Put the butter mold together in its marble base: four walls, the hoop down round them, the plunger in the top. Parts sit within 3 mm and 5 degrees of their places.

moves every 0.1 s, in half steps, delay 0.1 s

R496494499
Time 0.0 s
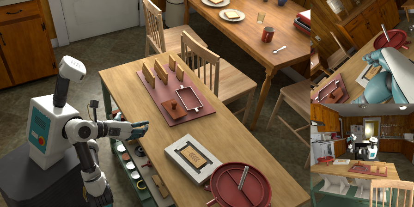C543 R477719465536542583591505459096t515488623i521606624m504606625r487607622l472604602e444777417

hold
Ri501500500r500489501l500498501
R496496502i502500500m501500500r500458494l502476507
Rm502500500r502437467l506446496
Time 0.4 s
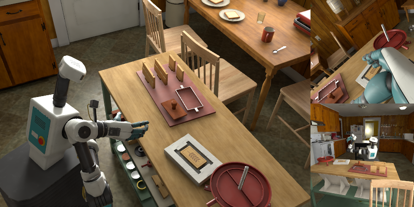C543 R477719465536542583591505459096t515488623i522605624m504606625r487598623l472602604e443777417

Rm502500500r503451448l507440468
Ri501500500r502479458l505464455
Rl501490466
Rl500501485
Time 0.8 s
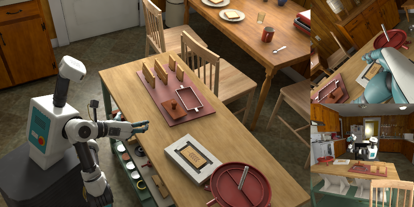C543 R477719465536542583591505459096t515488623i523605624m506606625r490539572l479538569e444777417

Rr500500498
R496492499r500500498l500501497e512500504
R494486498r500500498e516494505
R493478497501500498500r500500498e526484506
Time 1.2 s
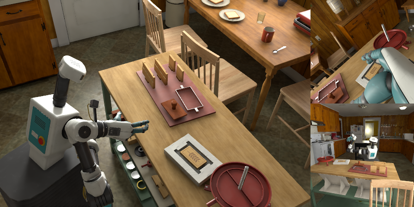C543 R477719465536542583591505459096t515488623i524605624m506606625r490539569l478539560e444777417

R490468497e535474508
R488458493501500498500r500501499l501500500e533462506
R481444485503500497500r500501499e518454499
R472432475507500495500e489452486
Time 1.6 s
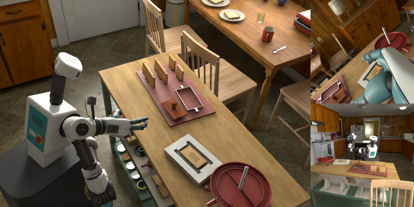C543 R476712464536541584591504459096t515488623i524605624m506606625r490540567l479539559e446772417

R464422465508500493500e456450472
R462422464509500492500e456452472
R467432468506500492500e484458485
R471438472508500493500e498460490
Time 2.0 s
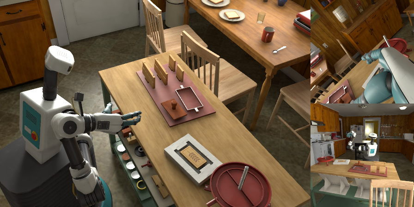C543 R470698457538534586591502459096t515488623i524605624m506606625r490540567l479539559e438761412

R475440474507500495500e499460489
R473440476507500495500e498458490
R475444477505500494500e512460494
R476446478505500494500e517462498
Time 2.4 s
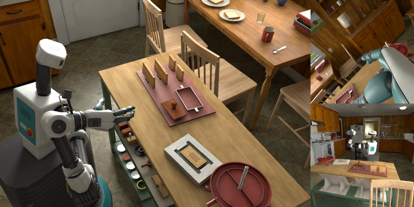C543 R465686451539529587591501459096t515488623i524605624m506606625r490540567l479539559e435753409

R476444478507500495500e505460494
R476444478505500497500e503458493
R475444477505500497500e501458493
R477446481504500495500e508458496
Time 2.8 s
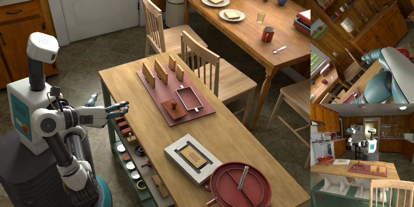C543 R461676446540524588591499459096t515488623i524605624m506606625r490540567l479539559e434745407

R477444481505500494500e501458493
R478446482505500494500e504460495
R481448482505500497500e507460495
R481450485504500498500e514458499
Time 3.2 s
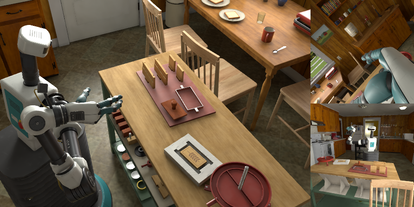C543 R456665442541519589591497459096t515488623i524605624m506606625r490540567l479539559e432737405

R481448485504500495500e510456498
R481446485504500495500e499458494
R483448486503500497500e501460496
R483450486503500497500e505458497
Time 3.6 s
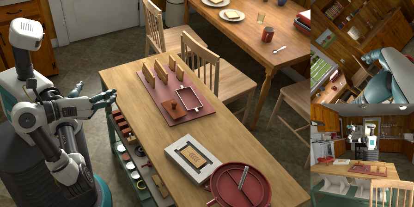C543 R453655438541516590591497459096t515488623i524605624m506606625r490540567l479539559e431729403

R484448487503500497500e510458498
R486450489504500498500e511458499
R486450491504500498500e513458500
R485450490503500497500e508458499
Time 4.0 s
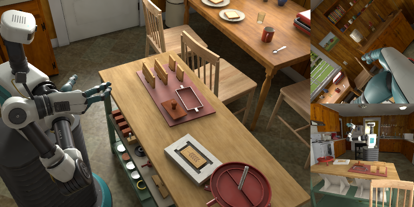C543 R450646434541513590591496459096t515488623i524605624m506606625r490540567l479539559e430720402

R485448490503500497500e507456498
R488448490503500497500e507456498
R488448493503500497500e504458498
R489450494e503458497
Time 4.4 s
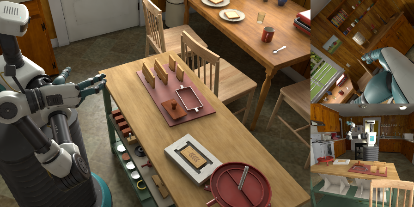C543 R448636432542510590591495459096t515488623i524605624m506606625r490540567l479539559e430711401

R489452494501500498500e507456501
R491454495e523454506
R493462497501500498500e547450518
R494470501e539460516
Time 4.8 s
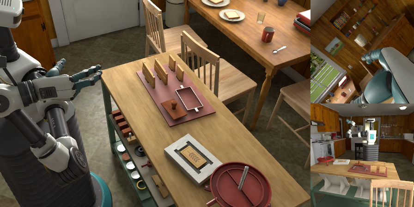C543 R446627430542508590591494459096t515488623i524605624m506606625r490540567l479539559e430703400

R497480503e519478508
R499488504500500500500e502494501
hold
R497494503
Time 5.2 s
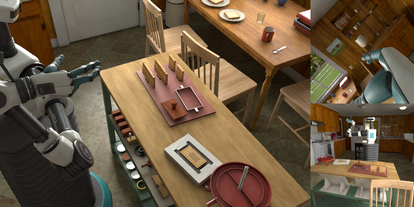C543 R446625429542508591591494459096t515488623i524605624m506606625r490540567l479539559e435697402

hold
hold
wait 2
R499494507498500499500
R502492510494498498500
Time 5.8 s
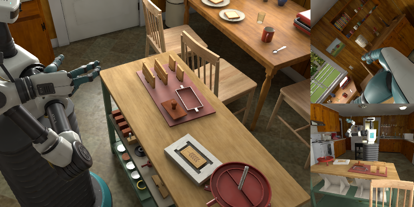C543 R446625429542508591591494459096t515488623i524605624m506606625r490540567l479539559e434697402

R504490514493496497500
R506488518488494496500
R508488519487494494500
R510486523482492493500
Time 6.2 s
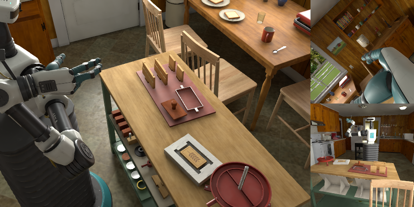C543 R447624431540511591592490461096t515488623i524605624m506606625r490540567l479539559e436696402

R511484527479490491500
R515484533476488488500
R517484537474488487500
R519484541473486486500
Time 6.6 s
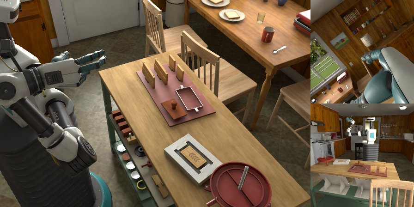C543 R449622435535522591593480469096t515488623i524605624m506606625r490540567l479539559e439693404

R522484543470484486500
R522482546467482484500e540472527
R524482550467480481500e540472530
R524484556465478480500e544472535
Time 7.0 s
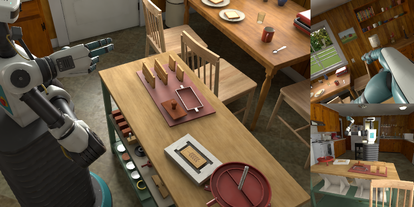C543 R454621443528537589593465486096t515488623i524605624m506606625r490540567l479539559e446688408

R527488558464476478500e542474537
R531488564462474477500
R531488566463472475500
R533490570463470473500
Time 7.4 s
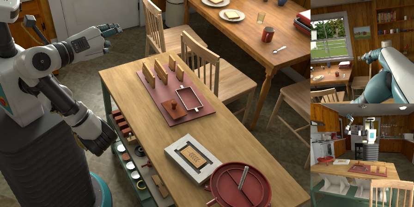C543 R459620454520555581586451512096t515488623i524605624m506606625r490540567l479539559e455682416

R533494573461466471500
R535496577463464470500
R536500583464462468500
R538506587465462467500
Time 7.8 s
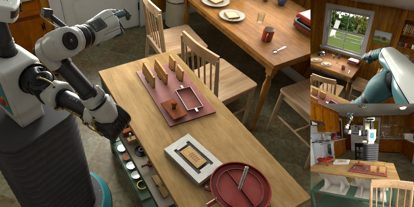C543 R466621468515572568569443545096t515488623i524605624m506606625r490540567l479539559e465677427

R537510591466458465500
R537514594469456465500
R536518599472454465500
R535524603475452464500
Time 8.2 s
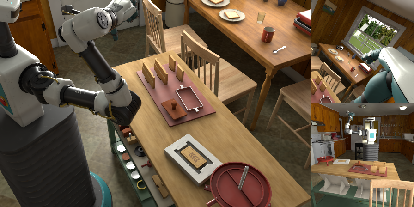C543 R474624485516583554537444574096t515488623i524605624m506606625r490540567l479539559e473676441

R533530606478448464500
R530536609481446464500
R526540611483444463500
R521546614488444464500
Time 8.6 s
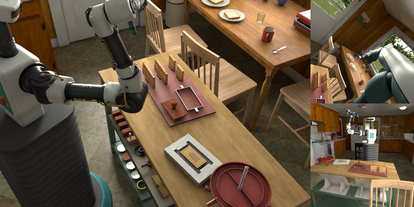C543 R481631505519586547495454588096t515488623i524605624m506606625r490540567l479539559e479678458

R517552616492444465500
R511558617496442466500
R504560619501442467500
R497566621505440471500
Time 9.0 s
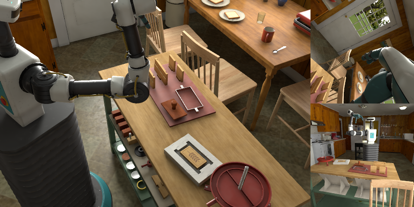C543 R486642529521585549450466580096t515488623i524605624m506606625r490540567l479539559e481685477

R492572627510442475500
R495580637513452484500
R511586645509478505500
R534584636500512528500
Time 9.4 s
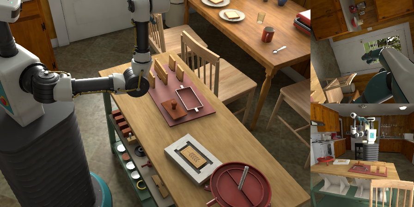C543 R485657555513578561419473552096t515488623i524605624m506606625r490540567l479539559e478696496

R552578614490538544500
R561572590484554549500
R560572575478560549500
R556574568478560546500
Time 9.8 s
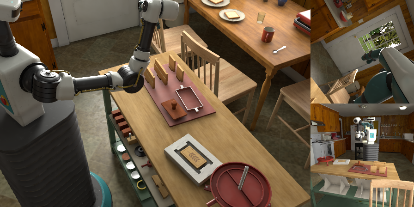C543 R494674580502583555439458567096t515488623i524605624m506606625r490540567l479539559e471706511

R551580564478560544500
R547586559477558538500
R542588552477558535500
R535590546478556531500
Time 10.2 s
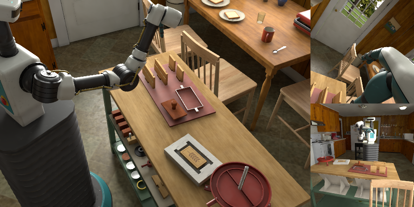C543 R505692593494591541484459590096t515488623i524605624m506606625r490540567l479539559e465710519

R527590540477554528500
R521588535478550524500
R516586528479548519500
R511584524480546515500
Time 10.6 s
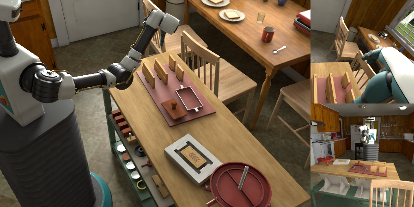C543 R510711601487595529524474594096t515488623i524605624m506606625r490540567l479539559e458715526

R506578521480544512500
R502574520481540508500
R499568517482538503500
R496564515483534502500
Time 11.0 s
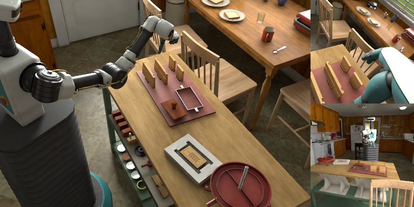C543 R512729606485597520552491585096t515488623i524605624m506606625r490540567l479539559e451718531

R493558512484532500500
R490552510486528499500
R487546510487524497500
R484544510488520496500
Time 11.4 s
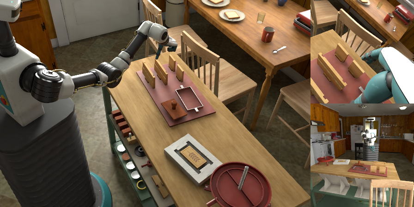C543 R511742609487598512569500572096t515488623i524605624m506606625r490540567l479539559e444721536

R484538510489518494500
R485534509489516494500
R484526507491514492500
R485522506492512494500
